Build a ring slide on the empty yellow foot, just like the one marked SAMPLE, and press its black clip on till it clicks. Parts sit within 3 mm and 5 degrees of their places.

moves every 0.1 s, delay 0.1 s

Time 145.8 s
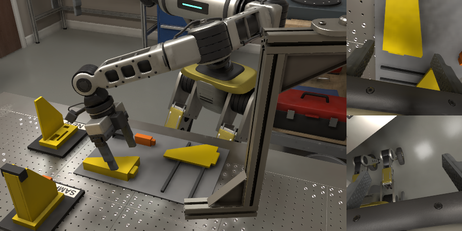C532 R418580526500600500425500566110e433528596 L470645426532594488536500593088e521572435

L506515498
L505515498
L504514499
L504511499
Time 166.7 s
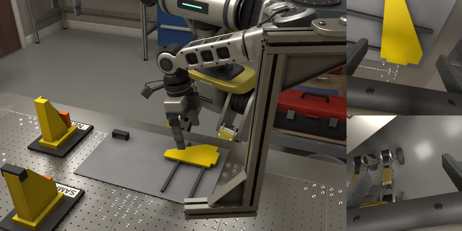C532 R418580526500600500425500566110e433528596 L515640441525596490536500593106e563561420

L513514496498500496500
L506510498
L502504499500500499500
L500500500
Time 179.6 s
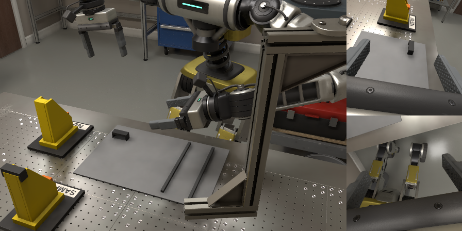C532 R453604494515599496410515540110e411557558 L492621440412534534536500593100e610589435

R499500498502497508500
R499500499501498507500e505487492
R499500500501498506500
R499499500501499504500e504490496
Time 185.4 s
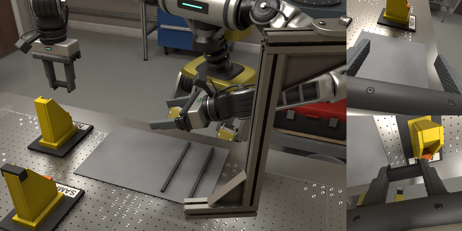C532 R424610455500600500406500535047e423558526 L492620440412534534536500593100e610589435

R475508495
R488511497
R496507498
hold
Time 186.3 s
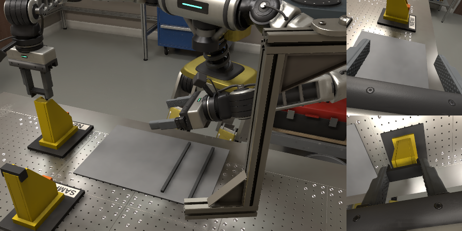C532 R414614452499600500406499535047e423561524 L492620440412534534536500593100e610589435

R500510500
R500508500
R500508500
R500509500
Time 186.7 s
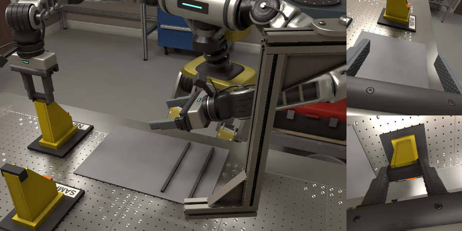C532 R414618453499600500407499536047e423563524 L492620440412534534536500593100e610589435

R500510500
R500511500
R500515500
R500518501
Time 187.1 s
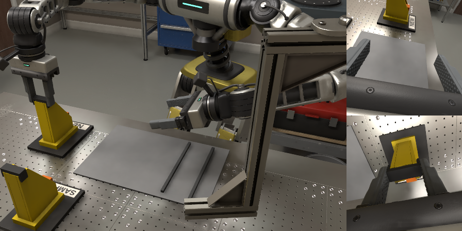C532 R414620452499600499407499536047e423564524 L492620441412534534536500593100e610589435

hold
R500517501
R500512501501500499500
R500507501e500499500
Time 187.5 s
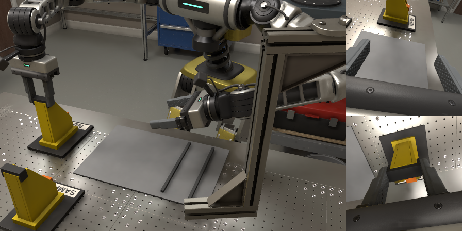C532 R414620452499600499407500536047e423564524 L492620441412534534536500593100e610589435

R500501501
R500497500
R501496500
R501496500
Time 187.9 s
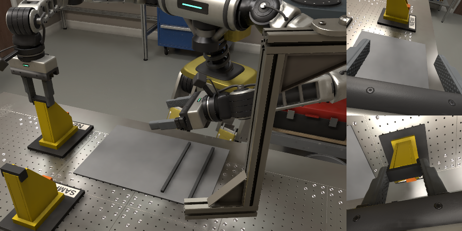C532 R414619453500600500407500536047e423562524 L492620440412534534536500593100e610589435

hold
hold
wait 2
R500502500
R500505500
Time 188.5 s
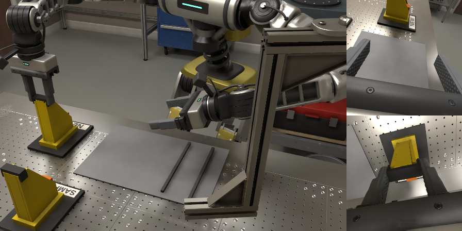C532 R414619453500600500407500536047e423562524 L492620440412534534536500593100e610589435

hold
R500501500500500500515
hold
hold
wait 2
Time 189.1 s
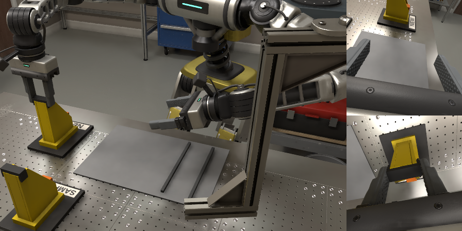C532 R414620453500600500407500536048e423563524 L492620440412534534536500593100e610589435

hold
hold
hold
R500498500
R500490500
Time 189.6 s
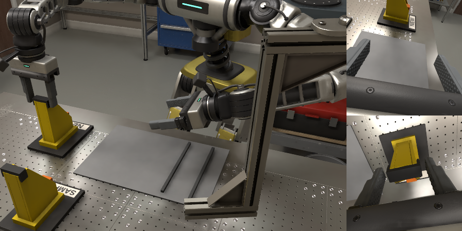C532 R414620453500600500407500536062e423563524 L492620440412534534536500593100e610589435

R500479501
R499470507
R497467515
R494472530
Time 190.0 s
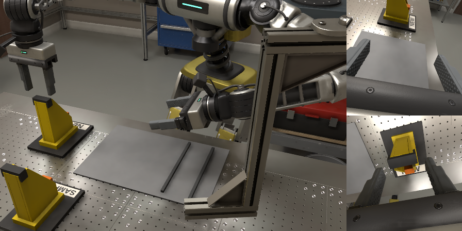C532 R414608456500600500407500536062e422557528 L492620440412534534536500593100e610589435

R492479544
R491483548
R492485545
R494489534 L500500500
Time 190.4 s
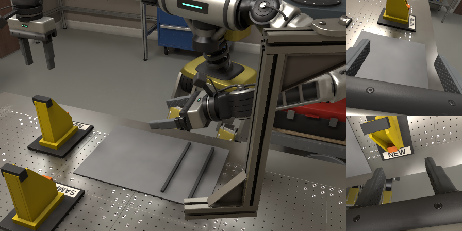C532 R410600475499600499407500536062e414553547 L492620440412534534536500593100e610589435

R496493522
R499496511
R500499503
hold
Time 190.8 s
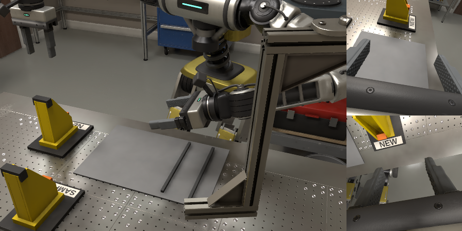C532 R409597481500600499407500536062e413553553 L492620440412534534536500593100e610589435

hold
hold
hold
hold
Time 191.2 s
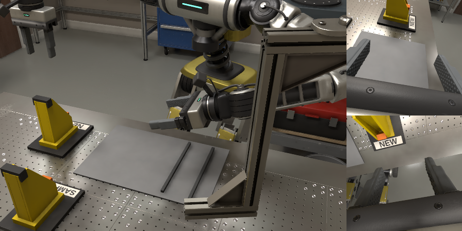C532 R409597481500600500407500536062e413553553 L492620440412534534536500593100e610589435

hold
hold
hold
hold
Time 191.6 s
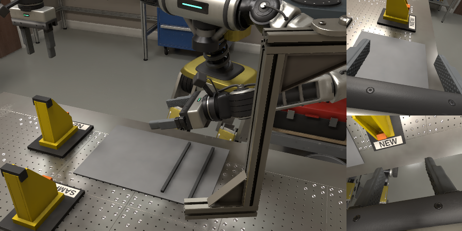C532 R409598481500600500407500536062e413553553 L492620440412534534536500593100e610589435

done
